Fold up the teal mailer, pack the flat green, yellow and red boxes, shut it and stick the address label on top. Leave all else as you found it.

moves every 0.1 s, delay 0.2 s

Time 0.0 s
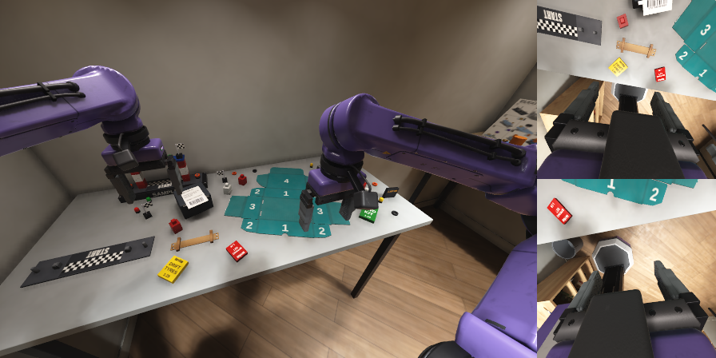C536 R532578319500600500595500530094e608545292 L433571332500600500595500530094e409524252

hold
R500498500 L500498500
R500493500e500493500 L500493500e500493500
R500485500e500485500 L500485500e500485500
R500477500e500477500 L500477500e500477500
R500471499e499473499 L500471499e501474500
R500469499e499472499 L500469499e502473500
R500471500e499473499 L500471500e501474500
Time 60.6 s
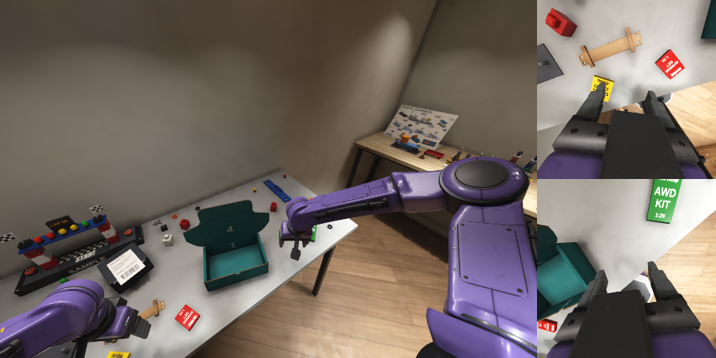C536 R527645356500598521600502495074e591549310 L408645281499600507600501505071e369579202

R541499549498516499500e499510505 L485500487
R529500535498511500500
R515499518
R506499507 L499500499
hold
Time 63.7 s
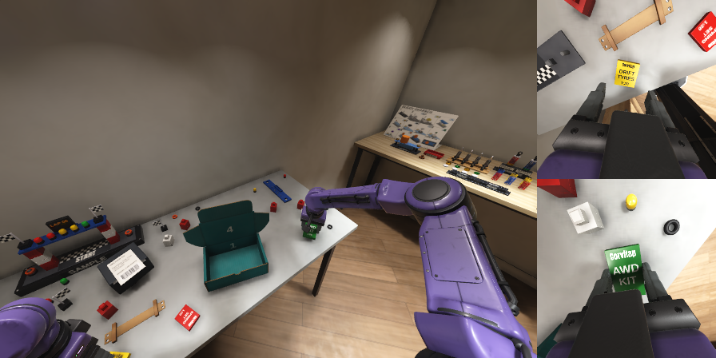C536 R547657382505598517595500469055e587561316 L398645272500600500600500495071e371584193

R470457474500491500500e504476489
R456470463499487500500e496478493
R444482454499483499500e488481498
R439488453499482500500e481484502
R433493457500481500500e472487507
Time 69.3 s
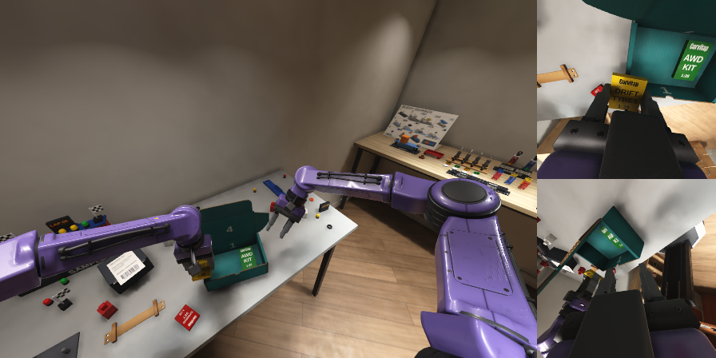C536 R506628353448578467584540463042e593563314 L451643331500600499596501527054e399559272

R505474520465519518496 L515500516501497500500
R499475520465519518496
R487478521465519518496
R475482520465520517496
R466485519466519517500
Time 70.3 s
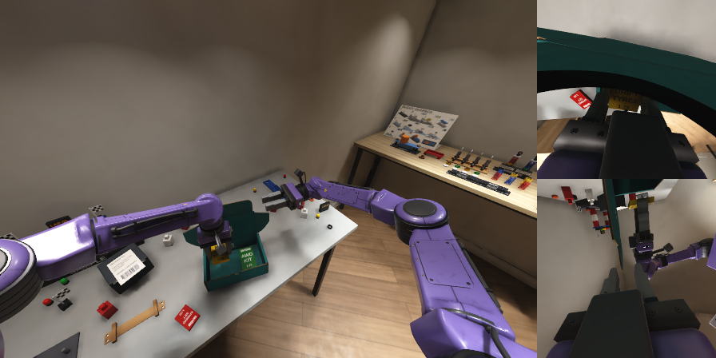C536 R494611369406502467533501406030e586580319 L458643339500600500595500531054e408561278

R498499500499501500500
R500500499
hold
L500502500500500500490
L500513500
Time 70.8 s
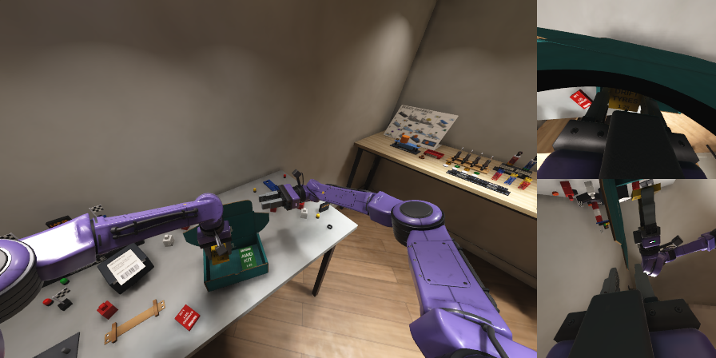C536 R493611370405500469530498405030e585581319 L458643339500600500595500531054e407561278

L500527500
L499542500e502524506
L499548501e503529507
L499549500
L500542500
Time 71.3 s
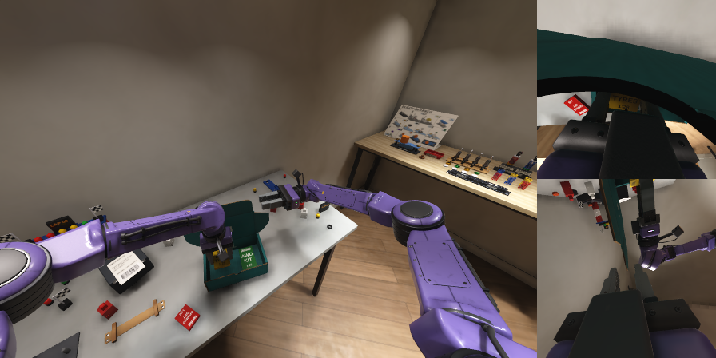C536 R493611370405500470530498405030e586581319 L458657339500600499595501531053e409568280

L501530499
L500518500
L500508500
L499503500500500500510
hold
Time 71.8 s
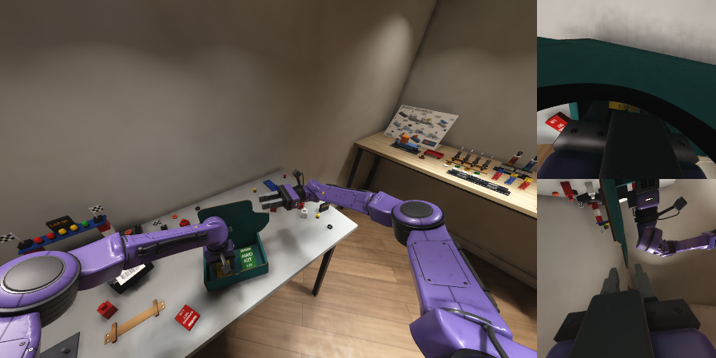C536 R493611370405500469531498405030e585581319 L458668339500600500595500531053e411574281

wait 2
L500499500
L500494500
L500487500
L500471500e494486496
L500456499e491478493
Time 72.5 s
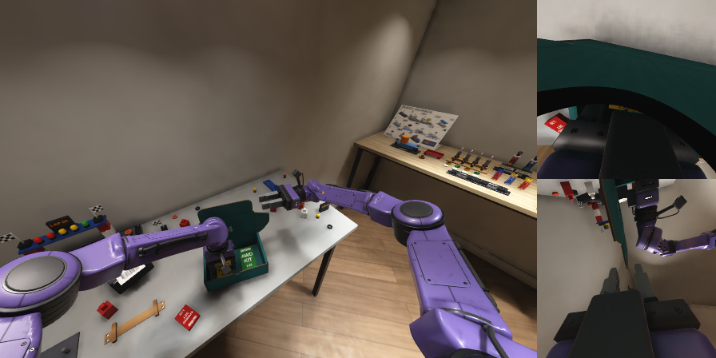C536 R493611370405500469531498405030e585581319 L458667339500600500595500531063e411573281

L501443499e491471491
L500442498500501500513e492469490
L496459493501504500500
L491480483502509500500
L481497467504518499500
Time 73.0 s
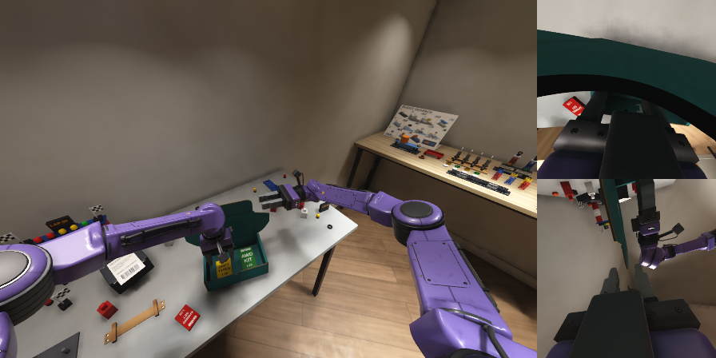C536 R493611370405500469531498405030e585581319 L458645338500600501596500530076e406562278

L472502452505527499500e450496462
L465502439507533499500e441501449
L463502433508536500500e439508438
L464501433508536500500e444512431
L467502437507534500500e452517428
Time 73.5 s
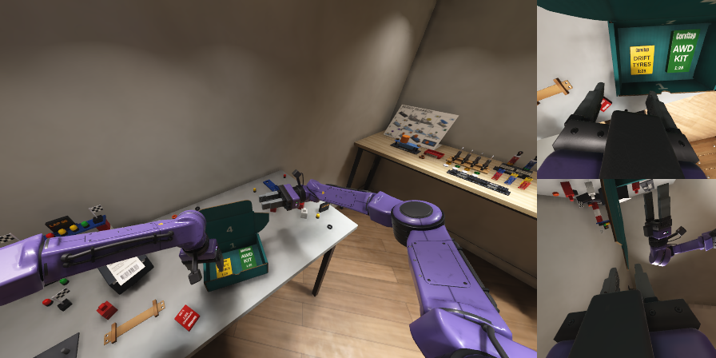C536 R493611370405500469531498405030e586581319 L446644318503599510600498491076e386561260

L474502451505526500500
L482501466503518500500
L491501482501510500500
hold
hold
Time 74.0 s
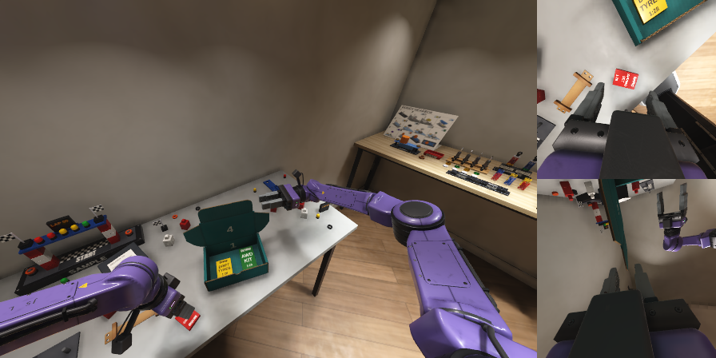C536 R493611370405500469531498405030e586581320 L436645298508598516589500455076e372567236

hold
L499500500
L499502500
L500514502
L502529504
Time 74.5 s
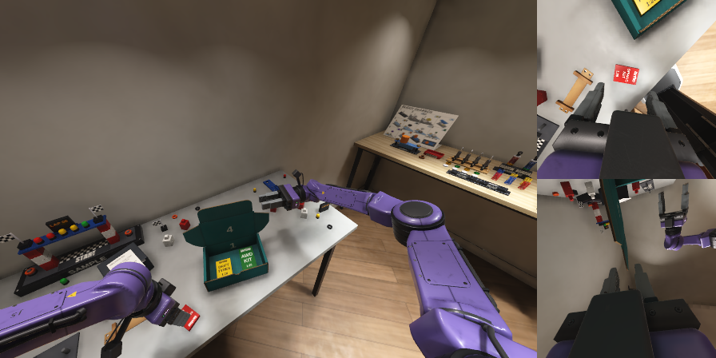C536 R493611370405500469531498405030e585581319 L436645298508598516589500454076e371567235

L504542506500501500500e505515520
Re501505500 L504546507e506520521
L504542507
L503535506
L502524504
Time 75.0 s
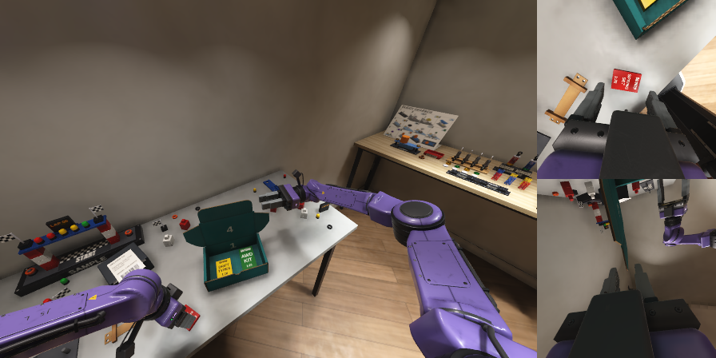C536 R493611370405500469531498405030e586582319 L437659300508598515589500454076e373573243

L501516501500500500496
hold
L500503500500500500496
hold
L500500500500500500496
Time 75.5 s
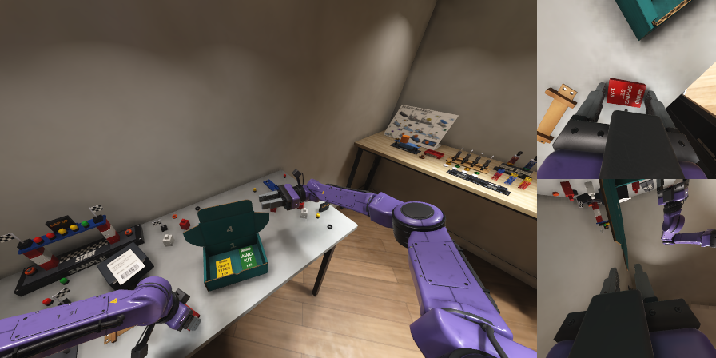C536 R493611370405500469530498405030e586581319 L437668301508599515589500453068e374575246

hold
L500499500500500500496
hold
L500500500500500500496
hold
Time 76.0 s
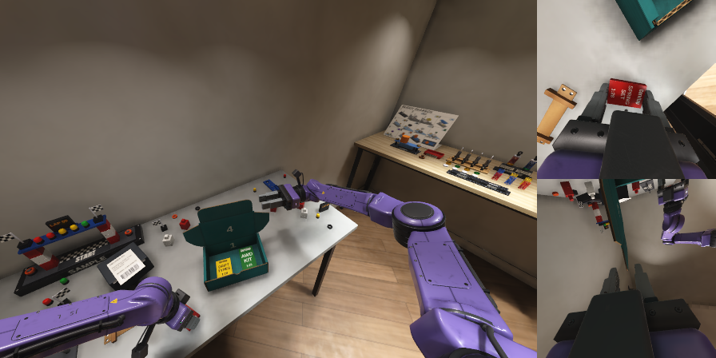C536 R493611370405500469531498405030e586581319 L437668301508599515589500454061e374575246

L500499500500500500496
L500493500500500500505
L500484500
L500469500
L502455501e496483488
L506447506500497500500
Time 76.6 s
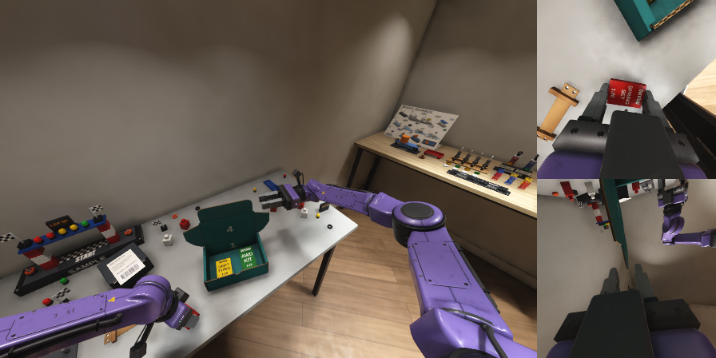C536 R493611370405500469531498405030e586581319 L437661301508598515589500454060e374573245

L513449514500493500500
L526463530500486500500
L538477545500479500500e536479554
L548490556500474500500e549483565
L552495560500472500500e557490564
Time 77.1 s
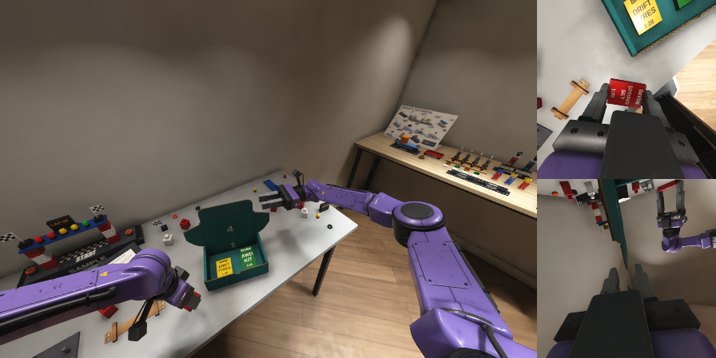C536 R493611370405500469531498405030e586581320 L445645310506598516594500467060e380563252

L553497561501472500500e563494558
L552497560501471500500e567499551
L551497559502472499500e568503543
L548498555501473499500e568506535
L539499544501479499500e557508525
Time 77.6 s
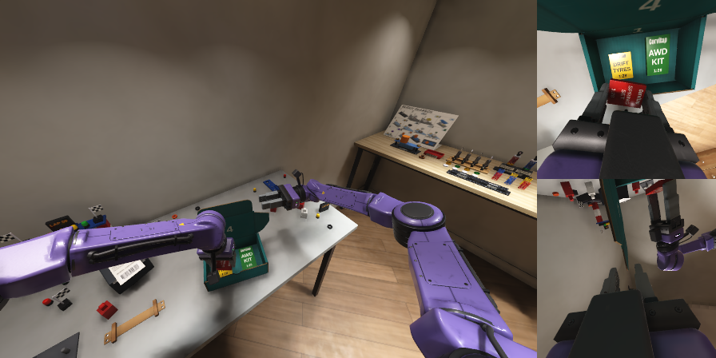C536 R493611370405500470530498405030e586581319 L467643336498599516600501509060e407560277

R500500500 L527499531501485500500e541508515
L514500517
hold
hold
hold
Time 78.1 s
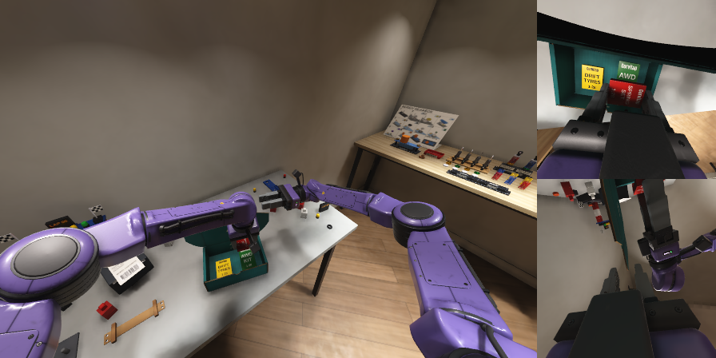C536 R493611370405500469531498405030e586582319 L479642349494598516595500530060e424563284

hold
L499511500500499500490
L499523500
L498536499
L499541500e503523504
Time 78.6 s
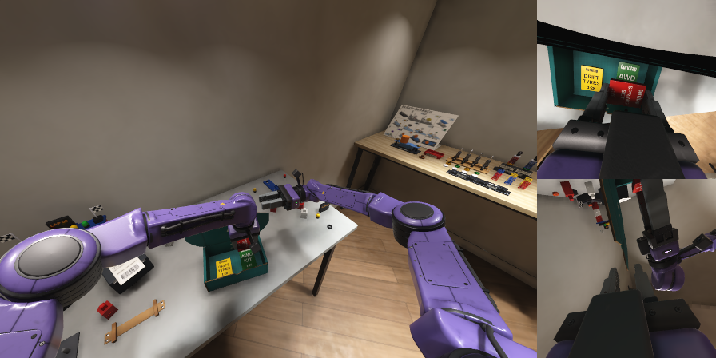C536 R493611370405500469531498405030e586582319 L478646349494598516595500531059e424564285

L499541500e504524504
L500535500e503523503
L500525500
L500516499
L500508500
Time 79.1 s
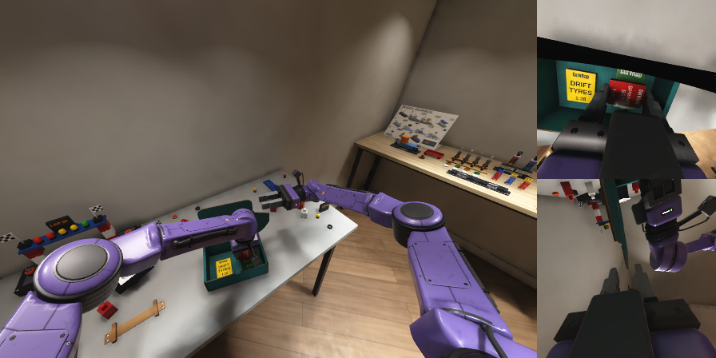C536 R493611370405500469531498405030e586582319 L478663349494598516595500531059e426574286

L500503500500500500510
hold
hold
hold
L500499499
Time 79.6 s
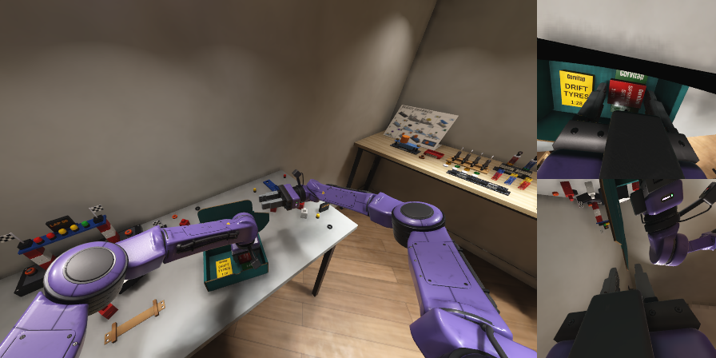C536 R493611370405500469531498405030e586582319 L478664349494598516595500531069e427575286

L500495499
L500489499
L500479500
L500469500
L500456500e494476496
L499449499500500499461e490474494
L493459496499498497500e483479492
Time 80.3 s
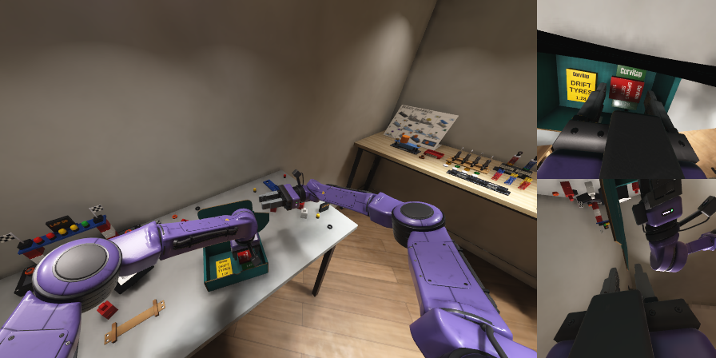C536 R493611370405500469531498405030e586582319 L478654349494598517595500531069e425568285

L484476491498496495500e474485489
L467488482497492490500e454493483
L452490475495489485500e436495472
L440487469494486481500e423499459
L436485466494485479500e423504449
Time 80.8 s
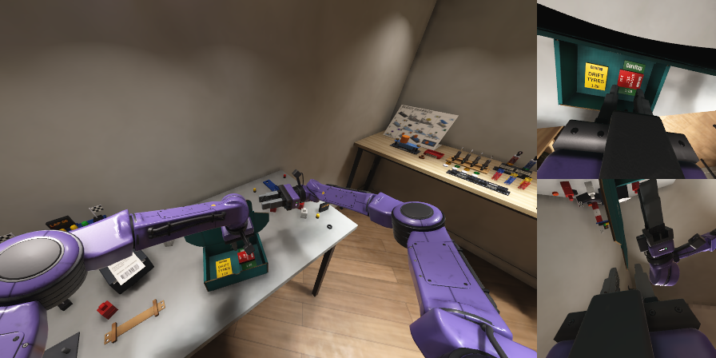C536 R493611370405500469531498405030e585581319 L471642345501599515593493537030e410562279

L436484465493484478500
L439484467492484478500
L447483475490483475500
L456481484487482472500
L467478496484481469500e479520471
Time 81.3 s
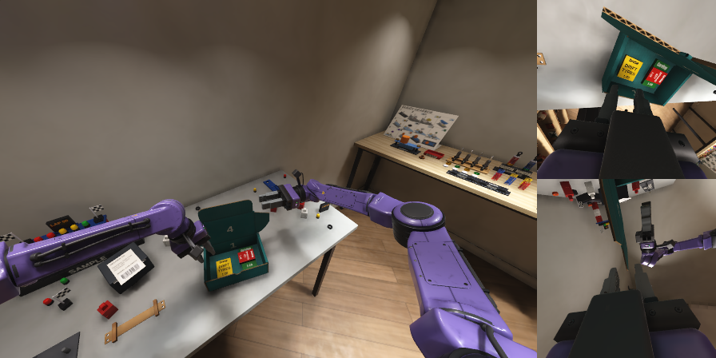C536 R493611370405500469531498405030e586582319 L443635330534594509573468560030e381564256

L475476504482481466500e488522484
L480475510481480465500
L481474512481480464500
L483473514481480464500
L486474516482480464500
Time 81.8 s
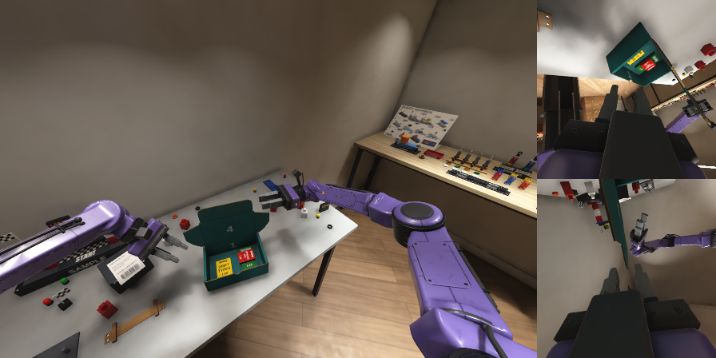C536 R493611370405500470530498405030e586581319 L431624331574567504532461586030e375573247

L495477523482479464500
L505480530481479464500
L515484536481480465500
L520486537483482467500
L518490531486485474500e508523511
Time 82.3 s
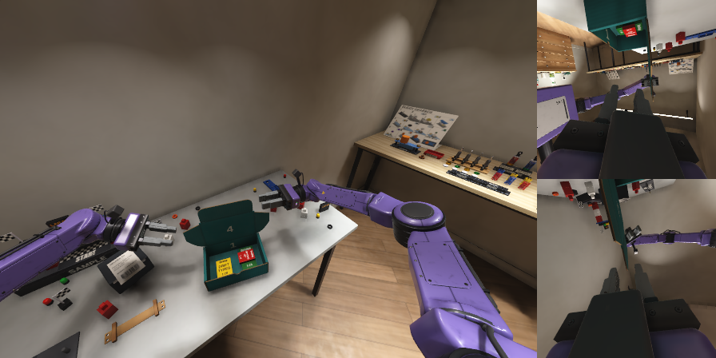C536 R493611370405500470530498405030e586581319 L428614340595527516490479597030e377581250

L513493522491489481500
L507497512495494490500
hold
hold
hold
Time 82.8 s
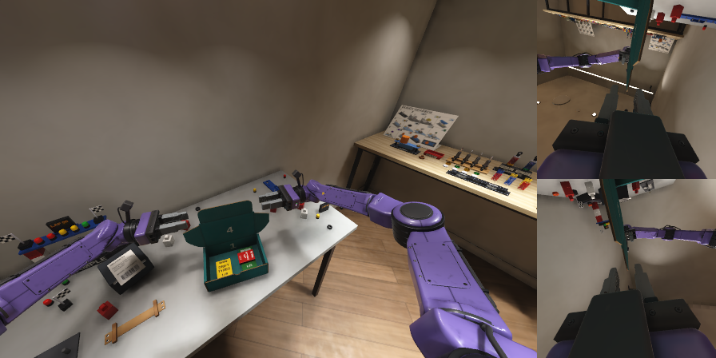C536 R493612370405500469531498405030e586582319 L434612350595500530470501595030e379588253

hold
R489499496500500500496 L512500504500500500496
R478500492500500500488 L523500507500500500488
R470500490 L532500510
R471501491 L530500510
R479500493 L522500507
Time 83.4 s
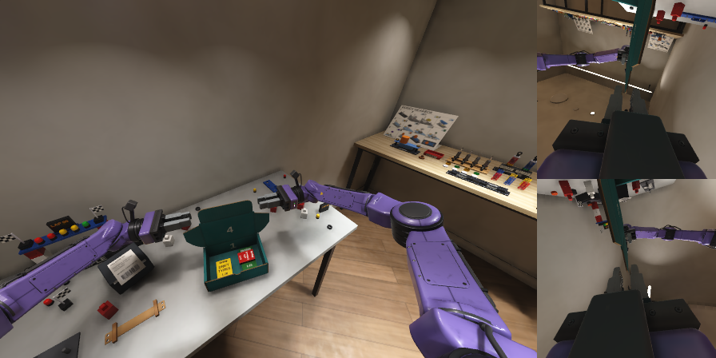C536 R487612368405500469531498405018e584582320 L440612353595500530470502595018e381588256

R487500495500500500482 L513500504500500500482
R495500498501500501500 L506500501
R498500497503500501500 L504500499502500501500
R499501495509500503500 L504501496509500503500
R500502491517500505500 L505502493517500505500
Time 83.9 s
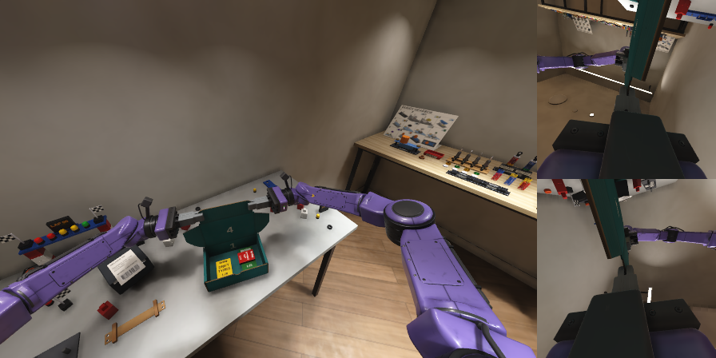C536 R482612366405500470530498405002e582581321 L446612355595500531469501595002e382588258

R501503488527499509500 L507504490527500508500
R502505485535499511500 L507505487535500511500
R502508484541499513500 L508508486541500513500
R502510484544499514500 L508510486544500514500e494515487
R502512485546499515500 L507512487546501514500e496518487
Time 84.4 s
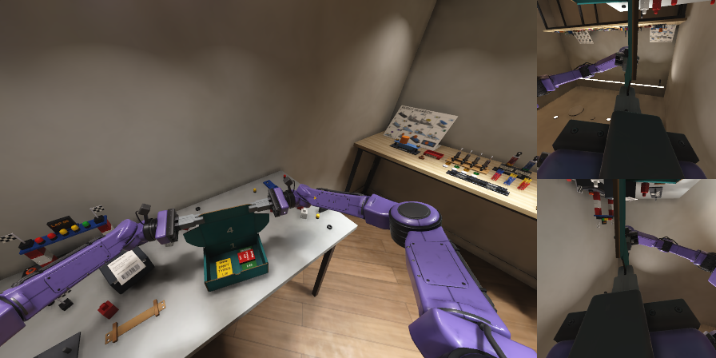C536 R483612363405500470528534410002e586583319 L447612351595500531471466589002e379590254

R501514486546499515500 L507514489546501515500
R500515490546499514500 L506515492546501514500
R500516492545499514500 L505516494545501514500
R499516494544499513500 L504516496544501514500
R498516496543499513500 L504516498543501514500
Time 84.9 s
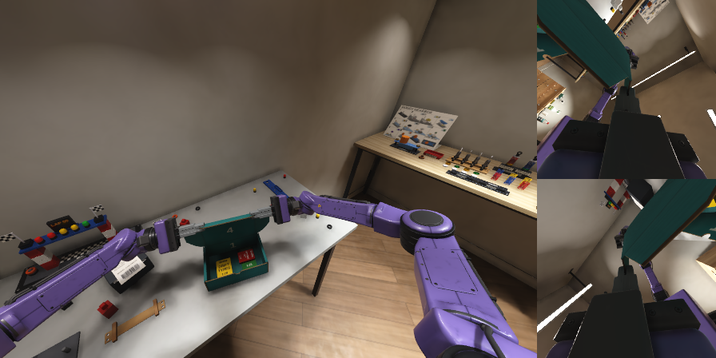C536 R484616357404500471514588454002e591587317 L449616346595500532485412545002e378596249

R498516498543499512500e497517498 L503516500542501514500e505517499
R497516500542499512500 L503516502541501514500e507518500
R497515501540499511500 L502515503539501513500
R496513501537499511500 L502513504536501512500
R496511502532499509500 L502511504531500510500
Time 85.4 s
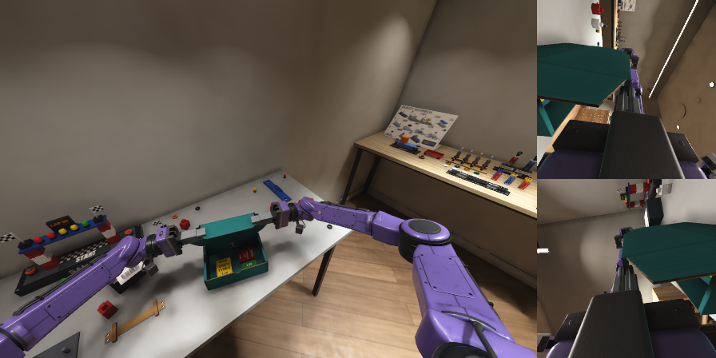C536 R485622356405499470492597523002e591594315 L449623345595500531508403476002e380603248

R496508502524499507500 L502508504524500508500
R496502500510499502500 L502502502509500503500
R497495498496500498540 L502495500495500499540
R498490498487500495540 L502490499487500496540
R501488499486500495532 L500487499486500496529
